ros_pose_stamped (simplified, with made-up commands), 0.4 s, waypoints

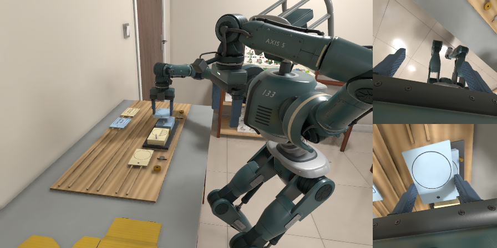R 424 -329 92, 0 0 -100, -93 37 0, 73. L 357 215 309, 0 0 -100, 0 -100 0, 110. Base. Camera 619 758 560, -25 -87 -43, -96 27 2
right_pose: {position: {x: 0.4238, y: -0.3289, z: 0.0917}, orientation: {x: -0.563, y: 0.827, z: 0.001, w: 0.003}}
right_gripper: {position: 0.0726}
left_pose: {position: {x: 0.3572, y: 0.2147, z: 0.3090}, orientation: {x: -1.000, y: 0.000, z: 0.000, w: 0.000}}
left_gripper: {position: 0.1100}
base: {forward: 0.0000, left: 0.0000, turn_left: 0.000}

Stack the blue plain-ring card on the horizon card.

right_pose: {position: {x: 0.4148, y: -0.3041, z: 0.0848}, orientation: {x: -0.563, y: 0.827, z: 0.001, w: 0.003}}
right_gripper: {position: 0.0628}
left_pose: {position: {x: 0.3571, y: 0.2148, z: 0.3088}, orientation: {x: -1.000, y: -0.001, z: 0.000, w: 0.000}}
base: {forward: 0.0001, left: 0.0002, turn_left: 0.000}
